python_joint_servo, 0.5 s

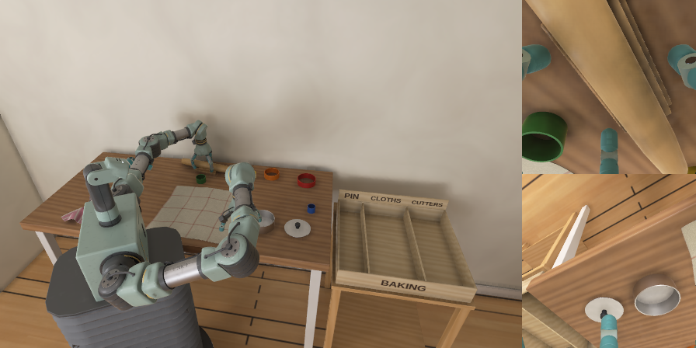R joints 113 24 -84 98 -112 127 123, 446 -78 1059, 0 0 -100, 0 100 0, 142, tips 0 -82 147, 71 41 147, -71 41 147. L joints 110 73 -114 56 -117 104 0, 437 688 887, 5 5 -100, 64 77 7, 104, tips 0 60 147, 52 -30 146, -52 -30 146. Torso joints 266. Base. Camera 238 -928 1880, 26 79 -55, 95 -32 -2
right.servo_j([1.969, 0.419, -1.459, 1.714, -1.955, 2.223, 2.141])
right.gripper.move(0.142)
right.move_thumb(0.000, -0.082, 0.147)
right.move_index(0.071, 0.041, 0.147)
right.move_middle(-0.071, 0.041, 0.147)
left.servo_j([1.923, 1.281, -1.987, 0.985, -2.048, 1.809, -0.004])
left.gripper.move(0.104)
left.move_thumb(0.000, 0.060, 0.147)
left.move_index(0.052, -0.030, 0.146)
left.move_middle(-0.052, -0.030, 0.146)
torso.move(0.266)
base.move(0.000, 0.000, 0.000)

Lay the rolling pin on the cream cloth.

left.gripper.move(0.085)
left.move_thumb(0.000, 0.054, 0.147)
left.move_index(0.042, -0.024, 0.146)
left.move_middle(-0.042, -0.024, 0.146)
